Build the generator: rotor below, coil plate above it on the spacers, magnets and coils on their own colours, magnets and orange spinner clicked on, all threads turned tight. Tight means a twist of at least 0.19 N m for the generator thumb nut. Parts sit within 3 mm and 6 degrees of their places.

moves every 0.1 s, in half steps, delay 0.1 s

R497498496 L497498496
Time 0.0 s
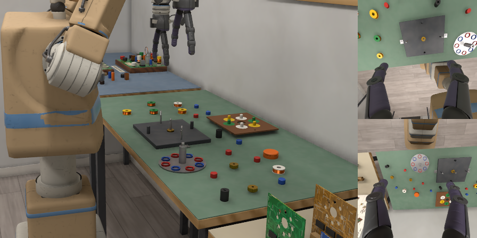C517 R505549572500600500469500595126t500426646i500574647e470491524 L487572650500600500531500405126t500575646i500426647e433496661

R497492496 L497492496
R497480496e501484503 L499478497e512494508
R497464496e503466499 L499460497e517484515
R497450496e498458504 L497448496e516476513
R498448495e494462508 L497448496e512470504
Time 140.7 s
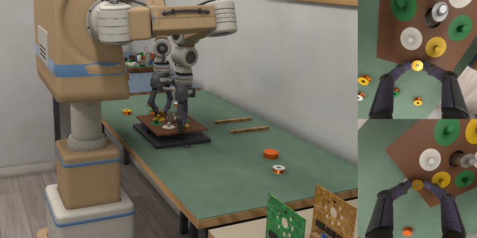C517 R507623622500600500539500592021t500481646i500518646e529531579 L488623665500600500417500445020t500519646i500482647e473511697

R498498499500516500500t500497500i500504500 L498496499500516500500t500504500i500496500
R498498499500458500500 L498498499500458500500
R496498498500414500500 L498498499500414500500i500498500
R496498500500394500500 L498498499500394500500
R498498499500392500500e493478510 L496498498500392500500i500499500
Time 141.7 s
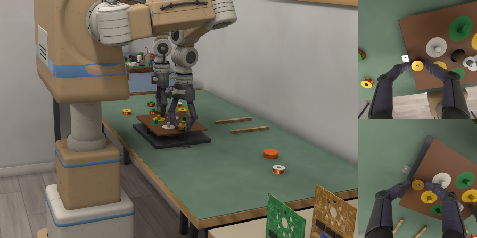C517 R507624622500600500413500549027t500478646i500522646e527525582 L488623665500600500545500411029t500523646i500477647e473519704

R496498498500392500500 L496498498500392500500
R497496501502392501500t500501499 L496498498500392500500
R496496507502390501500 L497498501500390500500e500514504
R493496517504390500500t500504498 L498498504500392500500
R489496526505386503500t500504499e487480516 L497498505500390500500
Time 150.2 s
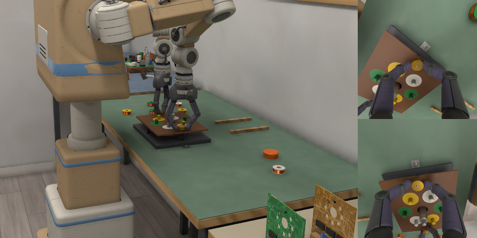C517 R508624621500600500405500470024t500480644i500520646e526521583 L488624665499600500550500586017t500517645i500483646e473524706

R498498499500392500500 L497496501500604500500
R498498499500392500500t500500501 L497496501500604500500e500476487
R496498498500392500500 L497496501500604500500
R498496499500394500500i500501500 L497496501500602500500
R498498499500392500500 L499496502500604500500
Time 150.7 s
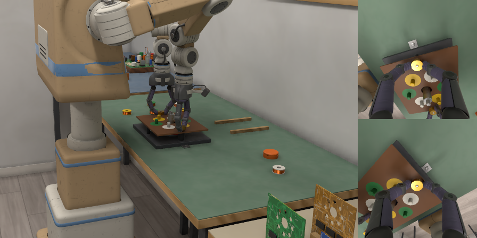C517 R508624622500600500485500401025t500479645i500520646e523515586 L488624665500600500600500497017t500516645i500483646e473518702

R496498498502390501500 L499496502500606500500
R496498498502390501500e496494503 L499496502501604498500
R498498499500390500500t500501499 L499496502501606498500
R500498500500392500500e503504499 L499496502500606500500e498480486
R500498500500392500500 L501496503500606500500e498492499
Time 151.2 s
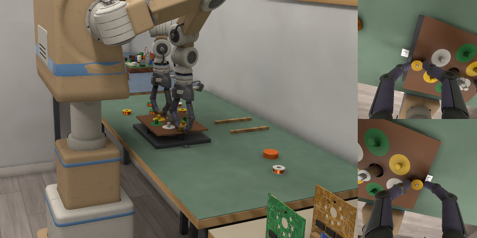C517 R507624622500600500577500436025t500479645i500521646e521513587 L488624665501600500553500415017t500517645i500483646e473513699

R499498497500390500500e504506497 L501496503500606500500
R498498499501390498500t500498501i500501501 L499496502500604500500e499502506
R498498499502390501500t500498501i500498501 L500496500500606500500e500504504
R498498499500392500500 L500496500500606500500
R498498499500422500500i500497501 L497496501501578498500
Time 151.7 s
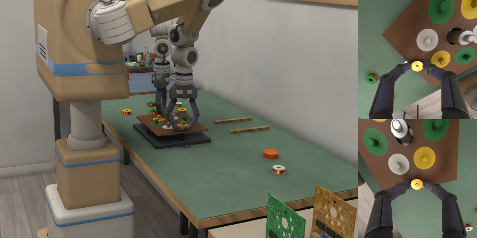C517 R508624622500600500595500532025t500478646i500519646e520511589 L488624665500600499460499408017t500517645i500483646e473513699

R498498499500462500500i500501500 L497496501501540498500
Rt500513496i500482493
Rt500525490i500467483
R496498500500500500500t500531484i500459474
Rt500523489i500468482 Lt500471484i500539476
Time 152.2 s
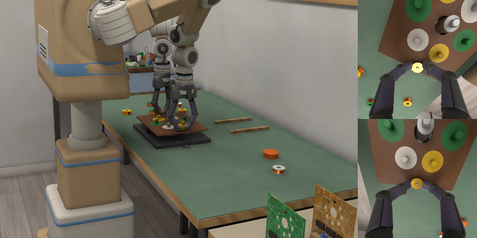C517 R508624621500600500588500547017t500481645i500515645e519510589 L489624664501600499444500417016t500517645i500484645e473512698

R495498502500510500500t500519492i500473487
R493496505500548500500t500520491i500470484
R493496505500586500500t500523489i500466480
R495496506500604500500t500526487i500462477
R496496507501608498500t500527486i500461475
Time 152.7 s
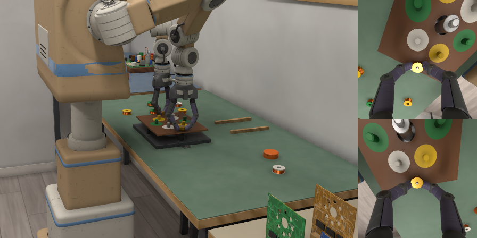C517 R508624620500600499600500506015t500483644i500515645e521512588 L489624664501600500444500417016t500517645i500484645e473512698

R498496508501606498500
R500496509501608498500
R503496508501610498500
R503496506501608498500
R506496505501610498500e506516492
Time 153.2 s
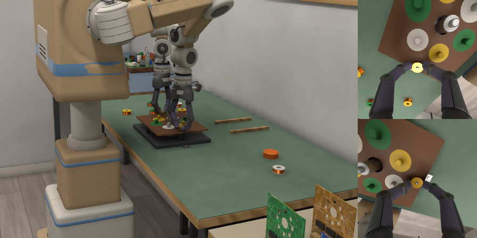C517 R506624621499600499560500420015t500482644i500514645e524517585 L489624664501600499444500417016t500517645i500484645e473512699

R507496504499608497500
R510496503499608497500
R511496501499608497500
R510496498497608496500
R511496497497610496500
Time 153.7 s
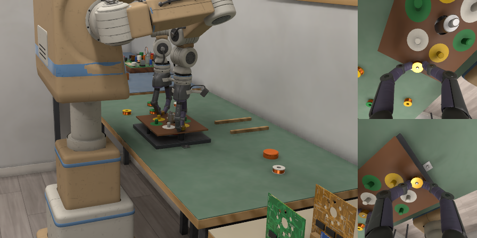C517 R506624622498600500457500410015t500483644i500514645e527524582 L489624664501600499444500417016t500517645i500484645e473512698

R510496494497608496500
R509496491497610496500e507512490
R507496490498608499500e506512489
R506496488498608499500e506514488
R505496487496608498500e507516490
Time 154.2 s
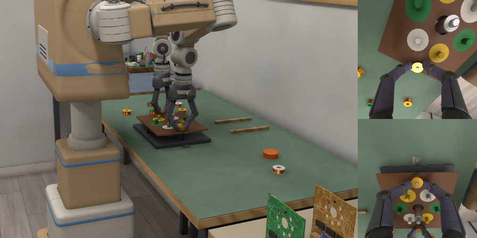C517 R507624623499600502401499487015t500483644i500515645e528528581 L489624664501600499444500417016t500517645i500484645e473512698

R502496488496608500500e506518492 Lt500478490i500530485
R500496487497608501500e503504495 Lt500493498i500509497e499502506
R498496486498610499500e501496498 Lt500495498i500507498e499502506
R496496487497608501500e502504496 L494498503t500483492i500524489e500504504
R495496488497608501500e501500498 Lt500471485i500538478e501506503
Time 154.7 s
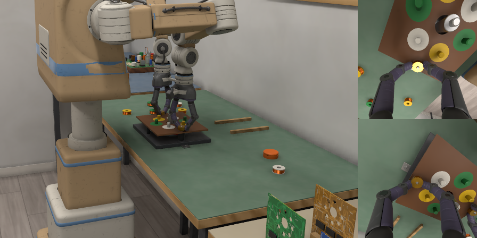C517 R508624623501600501428499569015t500483644i500515645e529529580 L489623665501600499444500417019t500519646i500483646e473512699

R492496489497608501500e500498500 Lt500468482i500541474
R491496491497608501500e503504499 L492498503502508501500
R488496492499606502500e501500498 L491498504502550501500t500470484i500539476e501510512
R488496494499598502500e500496500 L491498504500580500500e500506509
R486496497499558502500 L489498508502554501500t500472485i500537477e499500502
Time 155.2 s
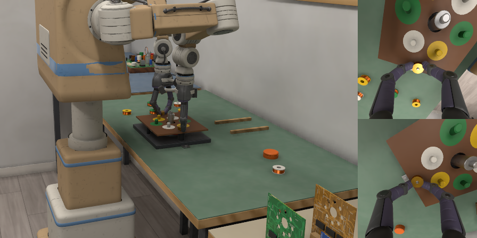C517 R509624621501600501525499597015t500484644i500515645e529529580 L490624664501600499421500439014t500516645i500486645e473513699

R487496500499522502500 L490498511502520501500t500473486i500536478
Rt500525487i500460474 Lt500482491i500526485
L484498521t500489495i500517491
Rt500513493i500475486 Lt500494498i500510496
Rt500503499i500494498 Lt500498499i500503499
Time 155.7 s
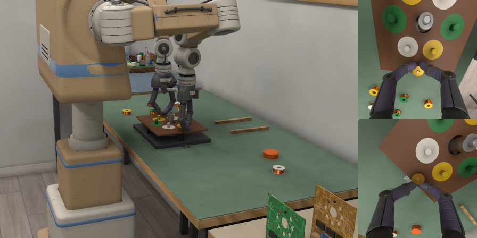C517 R510624620502600500535499594003t500490642i500510643e529529580 L490623662501600498415500447006t500513644i500490644e473513699

Rt500498501i500503501 Lt500500499i500500499
Rt500496500i500504500 L485500519t500502499i500498499
Rt500494500i500506500 Lt500503499i500496499
Rt500490501i500507500 Lt500508500i500491500
Rt500490502i500506501 Lt500508501i500492501
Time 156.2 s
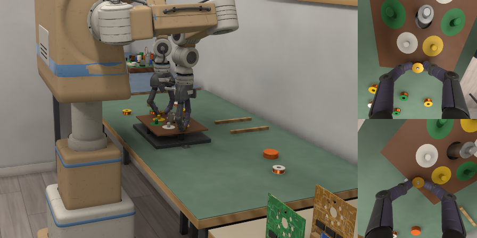C517 R508624621501600500534500594021t500482644i500520646e528529580 L488623665501600499416500447021t500520645i500482645e473513700

Rt500490502i500507501 Lt500509501i500491501
Rt500497502i500503501 Lt500503501i500496501
Lt500499501i500499501
R498498499500490500500 L498498499500490500500
R496498498500450500500 L498498499500450500500t500495499i500507499
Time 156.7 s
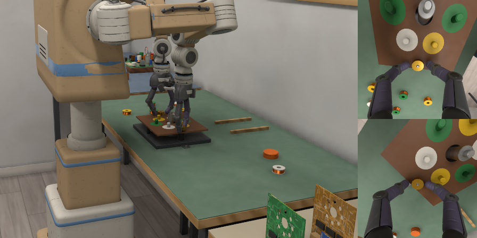C517 R508624622500600500531500595034t500474646i500525646e529529580 L488624665500600499417500444034t500526646i500475646e473513700

R496498498500408500500 L498498499500408500500t500483494i500525491
R497498501500394500500e493482510 L498498499500392500500t500476490i500534484
R497498501500390500500i500500501 L497498501500390500500t500504502i500494502
R496498498500390500500 L496498500500390500500t500507502i500490502
R496498498500388500500e493480510 L496498498500390500500t500509502i500489503e502516510
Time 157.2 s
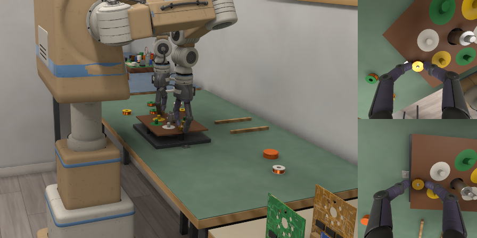C517 R507624622500600500441500581033t500474646i500524646e528525581 L488624665500600500498500400025t500522646i500480646e473518704

R498498499500388500500i500501501 L496498498500388500500
R498498499500400500500 L498498499501398498500i500499501
R499500497500438500500 L498498499500438500500t500499500i500501500
R498500499i500501500 L498498499500478500500
Li500501499
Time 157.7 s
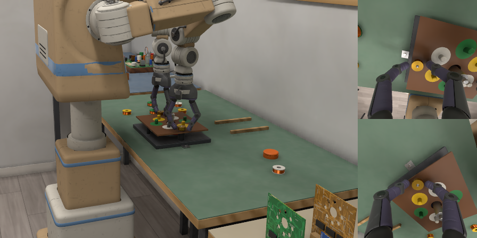C517 R507623622499600500403499524033t500475646i500524647e526521582 L488624665501600500563499422035t500527646i500474647e473521706

Rt500501500 Lt500498500
Ri500501500 L498498499i500501500
hold
R498500499500500500500i500501500 L498500499
Rt500500499
L498500499
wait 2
R498498499 Lt500499501i500502500
Rt500500501 Lt500495500i500506500
